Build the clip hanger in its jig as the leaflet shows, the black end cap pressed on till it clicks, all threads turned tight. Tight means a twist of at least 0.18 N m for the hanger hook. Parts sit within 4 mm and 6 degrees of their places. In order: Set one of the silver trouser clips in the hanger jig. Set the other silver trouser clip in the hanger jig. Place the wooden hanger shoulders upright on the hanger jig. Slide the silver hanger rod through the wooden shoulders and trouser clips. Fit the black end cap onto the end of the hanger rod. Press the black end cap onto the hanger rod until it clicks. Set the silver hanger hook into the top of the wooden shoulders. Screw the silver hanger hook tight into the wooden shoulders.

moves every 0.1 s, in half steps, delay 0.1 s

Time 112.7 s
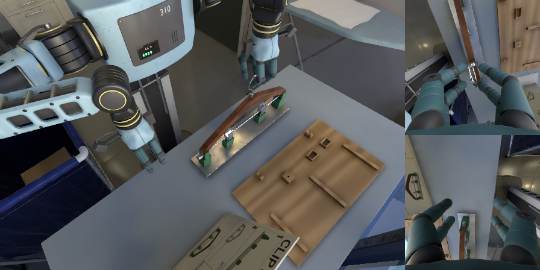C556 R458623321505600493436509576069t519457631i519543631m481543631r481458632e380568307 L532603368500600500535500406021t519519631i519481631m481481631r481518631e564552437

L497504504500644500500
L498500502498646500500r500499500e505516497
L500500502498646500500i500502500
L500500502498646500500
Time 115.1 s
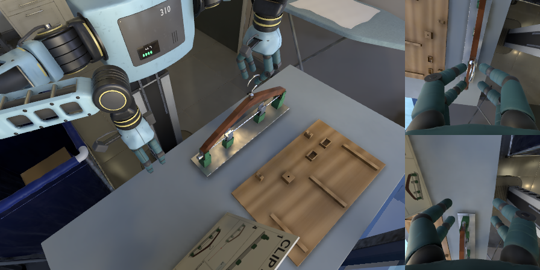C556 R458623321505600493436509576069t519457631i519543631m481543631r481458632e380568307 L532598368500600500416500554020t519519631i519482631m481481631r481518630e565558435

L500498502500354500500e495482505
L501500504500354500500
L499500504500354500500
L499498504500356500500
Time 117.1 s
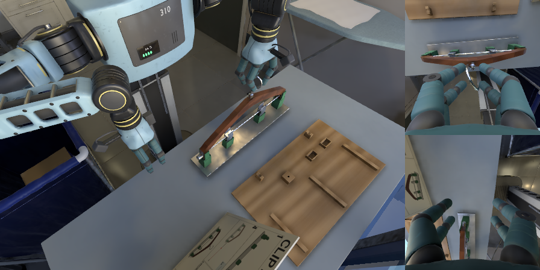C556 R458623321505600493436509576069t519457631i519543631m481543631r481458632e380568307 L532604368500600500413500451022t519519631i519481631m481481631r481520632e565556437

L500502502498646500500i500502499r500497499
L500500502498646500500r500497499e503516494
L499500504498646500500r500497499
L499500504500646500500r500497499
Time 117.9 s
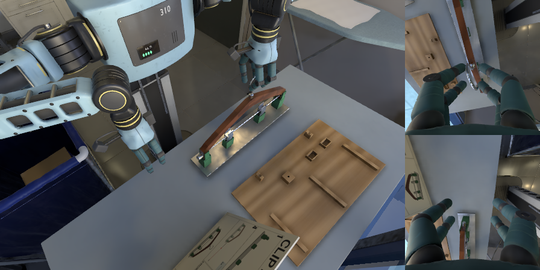C556 R458623321505600493436509576069t519457631i519543631m481543631r481458632e380568307 L532604368500600500465500594021t519519631i519481631m481481631r481518631e566561436

L498458502500386500500
L498466502500362500500i500501500r500501500e492470501
L499480504500356500500i500499500e493472505
L499490504500354500500e493476505
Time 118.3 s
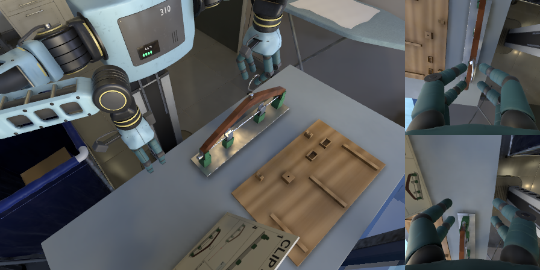C556 R458623321505600493436509576069t519457631i519543631m481543631r481458632e380568307 L532598368500600500410500545020t519519631i519483631m481481631r481518631e565556436

L500496502500354500500e495480505
L500498502500354500500
L500500502500354500500
L500500502500354500500e493480505
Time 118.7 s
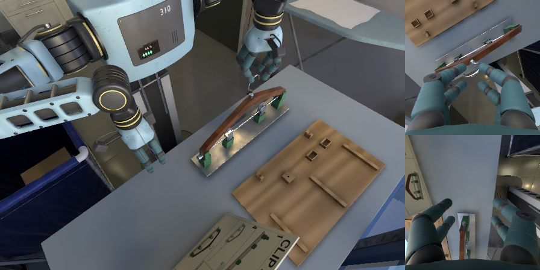C556 R458623321505600493436509576069t519457631i519543631m481543631r481458632e380568307 L532597368500600500405500468021t519519631i519482631m481481631r481518631e564553437

L500500502500354500500
L499498504500354500500
L497500504500356500500
L499504504500356500500e491478505
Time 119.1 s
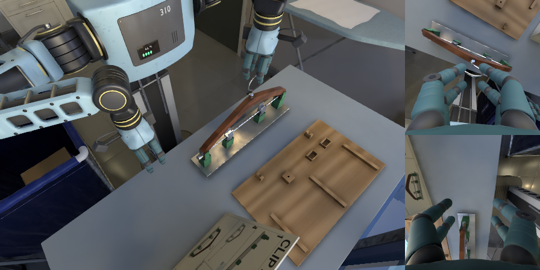C556 R458623321505600493436509576069t519457631i519543631m481543631r481458632e380568307 L532597368500600500466500406021t519519631i519482631m481481631r481518631e563550438

L500516502500354500500
L500526502500370500500
L498534502500454500500
L498534502500548500500
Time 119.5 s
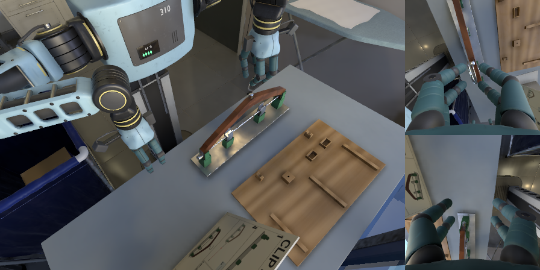C556 R458623321505600493436509576069t519457631i519543631m481543631r481458632e380568307 L532601368500600500546500411021t519519631i519482631m481481631r481518631e562547438

L500524502500614500500e509522495
L499512504500638500500e507520495
L499504504500646500500e507518497
L499502504498646500500i500501500
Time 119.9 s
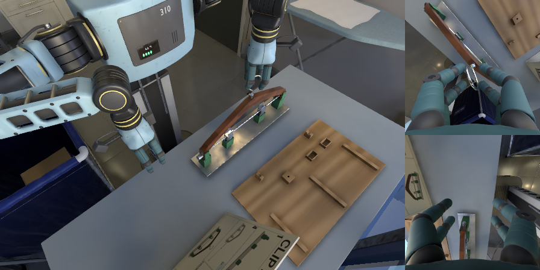C556 R458623321505600493436509576069t519457631i519543631m481543631r481458632e380568307 L532604368500600500483500401022t519519631i519481631m481481631r481519631e563550438

L500500502498646500500
L500500502500646500500r500498500
L500500502500646500500i500502500e505516495
L500500502500646500500
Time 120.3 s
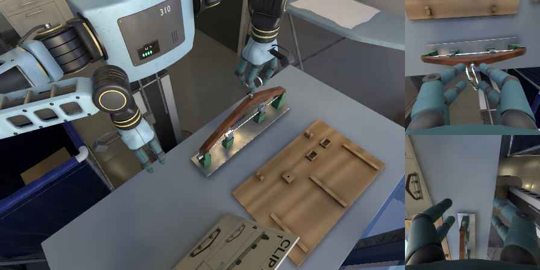C556 R458623321505600493436509576069t519457631i519543631m481543631r481458632e380568307 L532605368500600500413500452022t519519631i519480631m481481631r481520631e565554437

L500500502498646500500
L499500504498646500500i500502500e503514496
L499500504500646500500r500497500
L499500504500646500500r500497499
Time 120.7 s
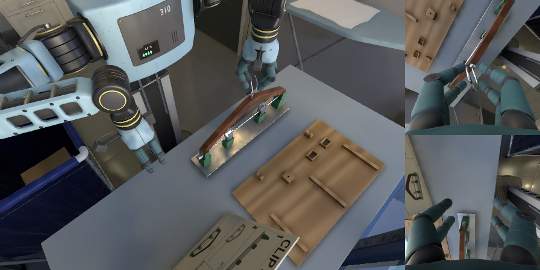C556 R458623321505600493436509576069t519457631i519543631m481543631r481458632e380568307 L532605368500600500412500548021t519519631i519481631m481481631r481519632e565558436

L500500502500646500500
L500498502500630500500r500497499e503512496
L500480502500546500500i500502499
L498464502500452500500
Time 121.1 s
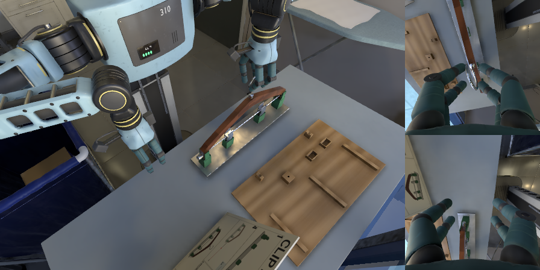C556 R458623321505600493436509576069t519457631i519543631m481543631r481458632e380568307 L532604368500600500465500594021t519519631i519481632m481481631r481518631e566560436

L498458502500386500500
L500466502500362500500i500500499r500501500e491468503
L500480502500356500500i500499500e491470505
L499490504500354500500e493474507
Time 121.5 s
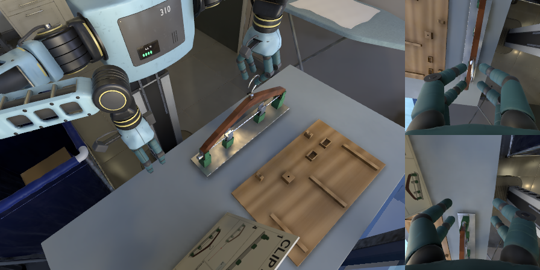C556 R458623321505600493436509576069t519457631i519543631m481543631r481458632e380568307 L532598368500600500416500554020t519519631i519483630m481481631r481517631e565556436

L499496504500354500500e493480505
L500498502500354500500
L500500502500354500500
L500500502500354500500e493480505
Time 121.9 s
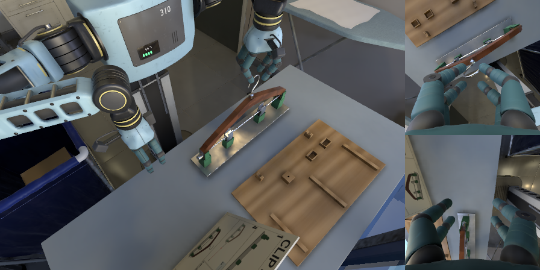C556 R458623321505600493436509576069t519457631i519543631m481543631r481458632e380568307 L532597368500600500405500468020t519519631i519482631m481481631r481518631e564552437

L498500502500354500500
L499500504500354500500
L499502504500354500500e491478505
L499504504500354500500
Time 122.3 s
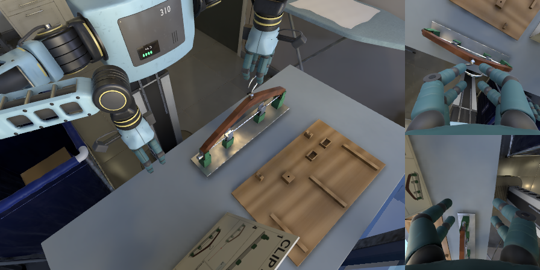C556 R458623321505600493436509576069t519457631i519543631m481543631r481458632e380568307 L532598368500600500466500406020t519519631i519482631m481481631r481518631e562549438

L498514502500356500500
L498524502500364500500
L500522502500404500500e494490499
hold
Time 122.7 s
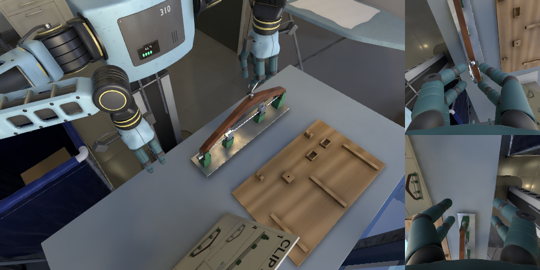C556 R458623321505600493436509576069t519457631i519543631m481543631r481458632e380568307 L532601368500600500548500412020t519519631i519482631m481481631r481518631e561546439

L500502502500484500500
hold
hold
L500512502500550500500
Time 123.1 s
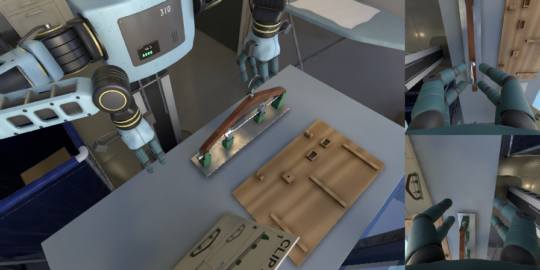C556 R458623321505600493436509576069t519457631i519543631m481543631r481458632e380568307 L532601368500600500559500420020t519519631i519482631m481481631r481518631e561545439

L500522502500600500500
L500520502500634500500e513528494
L499512504500644500500e510522498
L497504504498646500500e509520497
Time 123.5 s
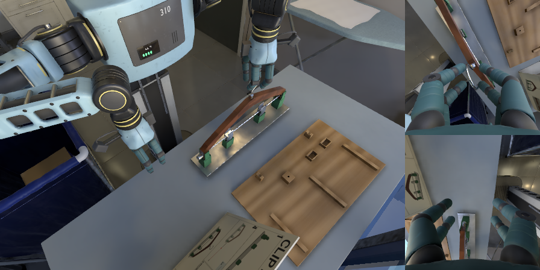C556 R458623321505600493436509576069t519457631i519543631m481543631r481458632e380568307 L532605368500600500494500400022t519519631i519481631m481481631r481519631e563549438

L497502504498646500500
L500500502498646500500
L500500502500646500500i500502500e507518497
L500500502500644500500
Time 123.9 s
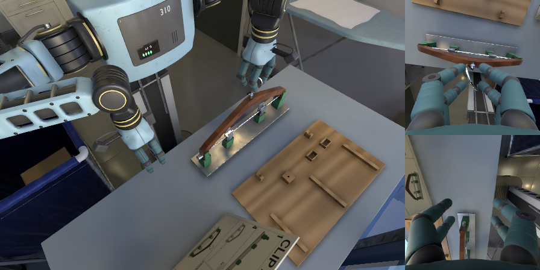C556 R458623321505600493436509576069t519457631i519543631m481543631r481458632e380568307 L532605368500600500425500434022t519519631i519480631m481481631r481519631e564552438

L500500502500644500500
L500500502500646500500i500502500r500498500
L499500504500646500500e505516497
L499502504498646500500
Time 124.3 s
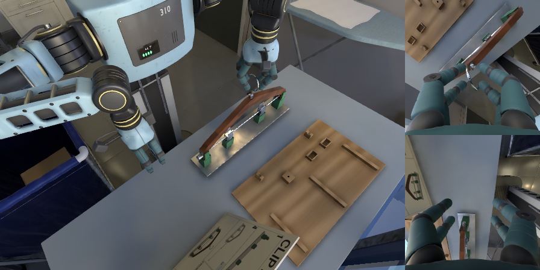C556 R458623321505600493436509576069t519457631i519543631m481543631r481458632e380568307 L532605368500600500401500516021t519519631i519481631m481481631r481520631e565555437

L499502504498646500500
L500500502500646500500r500497500e505514497
L500496502500630500500r500497500
L500480502500546500500r500497499
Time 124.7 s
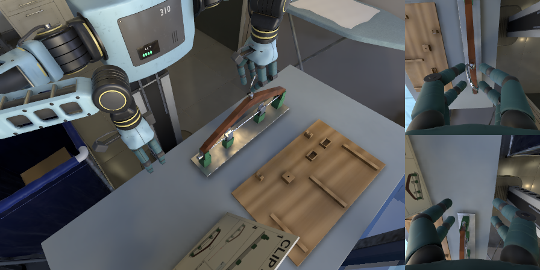C556 R458623321505600493436509576069t519457631i519543631m481543631r481458632e380568307 L532605368500600500459500591021t519519631i519481632m481481631r481519632e566558436

L500464502500452500500
L499460504500386500500e491470503
L498466502500362500500i500500499r500500499e490466502
L498480502500356500500i500499500r500501500e491472505
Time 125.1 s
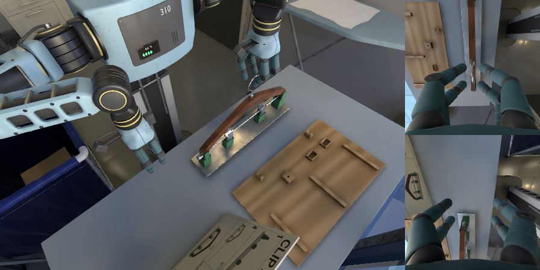C556 R458623321505600493436509576069t519457631i519543631m481543631r481458632e380568307 L532600368500600500430500571020t519519631i519482631m481481631r481517631e565556436

L500490502500354500500e493480503
L499496504500354500500r500501501e493480505
L500498502500354500500
L500498502500354500500r500501500
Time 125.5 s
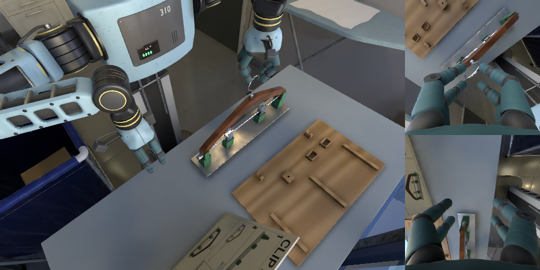C556 R458623321505600493436509576069t519457631i519543631m481543631r481458632e380568307 L532598368500600500401500490021t519519631i519482631m481481631r481518631e564551437

L500500502500354500500e491478505
L499500504500354500500
L500500502500354500500
L499500504500356500500e491478505
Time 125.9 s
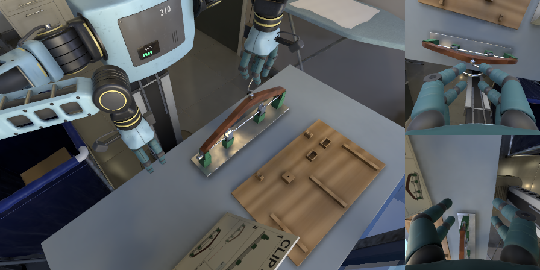C556 R458623321505600493436509576069t519457631i519543631m481543631r481458632e380568307 L532598368500600500446500416021t519519631i519482631m481481631r481518631e562548438

L500504502500356500500
L498516502500356500500
L498528502500370500500e492486501
L500534502500454500500e498500498
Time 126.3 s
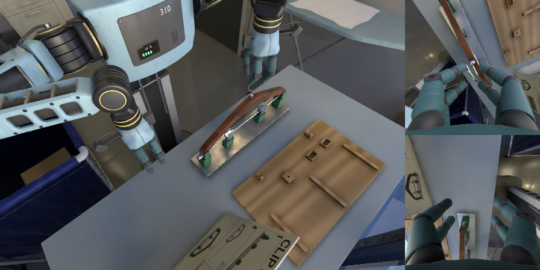C556 R458623321505600493436509576069t519457631i519543631m481543631r481458632e380568307 L532601368500600500539500408021t519519631i519482631m481481631r481519631e560544439

L499532504500548500500e507516495
L499522504500614500500e513526494
L499512504500638500500e513526494
L500504502498644500500e511524496
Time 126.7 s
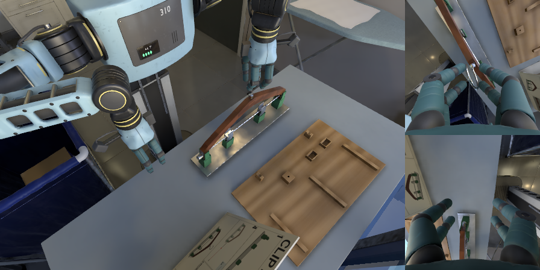C556 R458623321505600493436509576069t519457631i519543631m481543631r481458632e380568307 L532605368500600500494500400022t519519631i519481631m481481631r481520631e562547438

L500502502498646500500
L500500502498646500500i500502500r500498500
L500500502500646500500i500502499e507520495
L499500504500646500500
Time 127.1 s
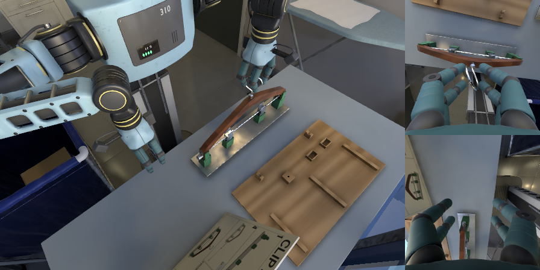C556 R458623321505600493436509576069t519457631i519543631m481543631r481458632e380568307 L532605368500600500425500433022t519519631i519480632m481481631r481520631e563550438

L497500504500646500500i500502499
L499500504500646500500r500497500e507518497
L500500502498646500500
L500500502498646500500
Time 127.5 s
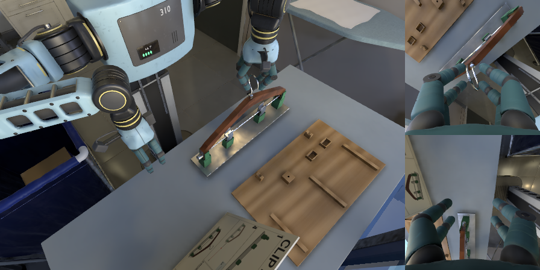C556 R458623321505600493436509576069t519457631i519543631m481543631r481458632e380568307 L532605368500600500401500517021t519519631i519481631m481481631r481520632e564554437

L500500502500646500500i500502500r500497499e505516497
L500500502500646500500
L500498502500628500500
L500480502500546500500
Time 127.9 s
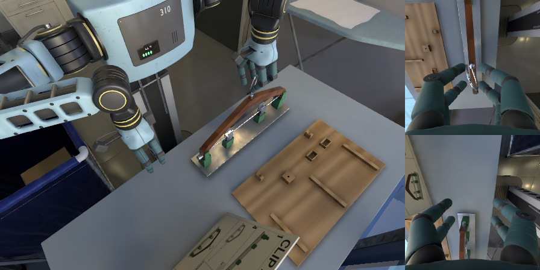C556 R458623321505600493436509576069t519457631i519543631m481543631r481458632e380568307 L532605368500600500459500591021t519519631i519481631m481481631r481518631e565557437

L499464504500452500500e494478501
L497458504500386500500e490466502
L498466502500362500500i500500499r500500499e489466504
L500480502500356500500i500499500r500501500e491474503
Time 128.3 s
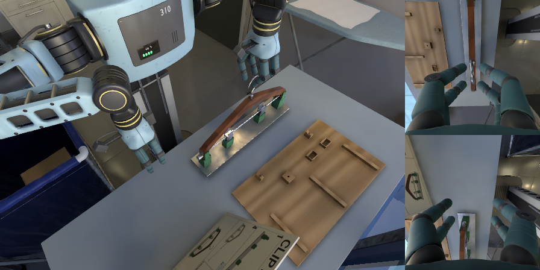C556 R458623321505600493436509576069t519457631i519543631m481543631r481458632e380568307 L532600368500600500430500571020t519519631i519483631m481481631r481517631e564554437

L500490502500354500500e493478505
L500496502500354500500e493480505
L500500502500354500500
L500500502500354500500
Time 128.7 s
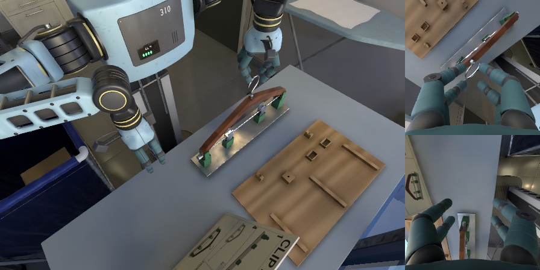C556 R458623321505600493436509576069t519457631i519543631m481543631r481458632e380568307 L532598368500600500402500479021t519519631i519482631m481481631r481518631e563549438

L500498502500354500500e491476505
L499498504500354500500r500501500
L499498504500354500500
L497502504500356500500e487476504
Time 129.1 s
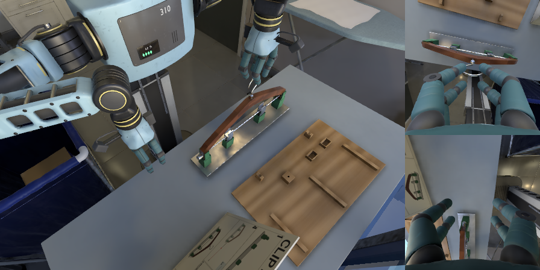C556 R458623321505600493436509576069t519457631i519543631m481543631r481458632e380568307 L532598368500600500446500416021t519519631i519482631m481481631r481518631e562546439

L498506502500356500500
L500516502500354500500
L500526502500360500500
L500532502500392500500e494488497
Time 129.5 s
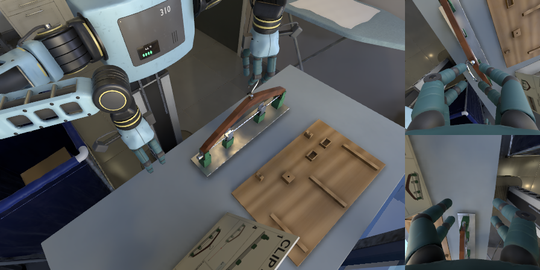C556 R458623321505600493436509576069t519457631i519543631m481543631r481458632e380568307 L532601368500600500541500409021t519519631i519482631m481481631r481519631e559542440

L500532502500432500500
L500522502500466500500
hold
hold
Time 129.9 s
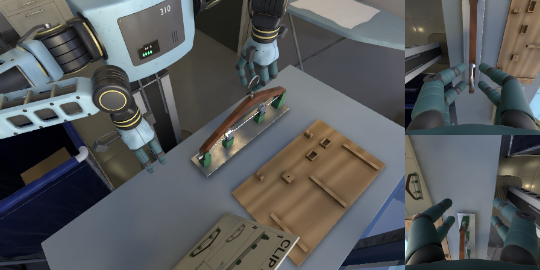C556 R458623321505600493436509576069t519457631i519543631m481543631r481458632e380568307 L532605368500600500567500426021t519519631i519482631m481481631r481519631e559541439

hold
L497500504500492500500t500494500i500505500m500506500r500496500
L499502504500486500500
L500502502500488500500t500494500i500505500m500506500r500496500
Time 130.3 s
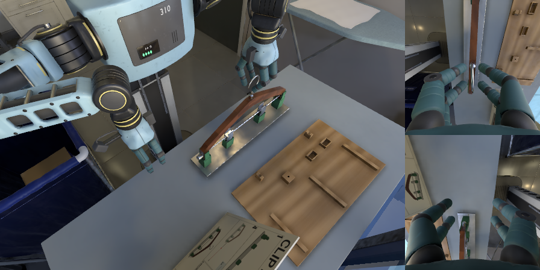C556 R458623321505600493436509576069t519457631i519543631m481543631r481458632e380568307 L532605368500600500570500429014t519514632i519485631m481485631r481516631e559541439

L500500502t500494499i500505500m500506499r500496500
L500498502500500500500t500494500i500505500m500506500r500496500
L500498502500510500500t500494500i500505500m500505500r500496500
L500498502500548500500t500495500i500505500m500505500r500496500
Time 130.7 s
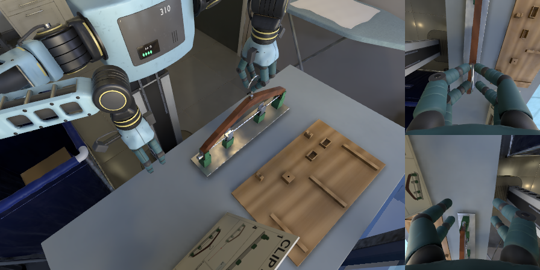C556 R458623321505600493436509576069t519457631i519543631m481543631r481458632e380568307 L532605368500600500572500430003t519509631i519489631m481490631r481513631e559541439

L497500504500590500500t499500500i500505500m500505500r500496500
L497500504500620500500i500500499r500496501e510520498
L500500502498630500500t500495498i500507497m500505498r500495498
L500500502498632500500t500488495i500515492m500513492r500486493
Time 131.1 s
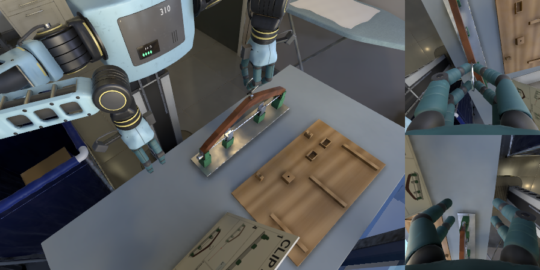C556 R458623321505600493436509576069t519457631i519543631m481543631r481458632e380568307 L532605368500600500525500403001t518508632i519490632m481494632r481510632e560543439

L500500502500634500500t500484491i500523487m500521486r500478487e509520497
L500500502500634500500t500485492i500525486m500521487r500478487
L499498504500634500500
L497496504498634500500r500480489
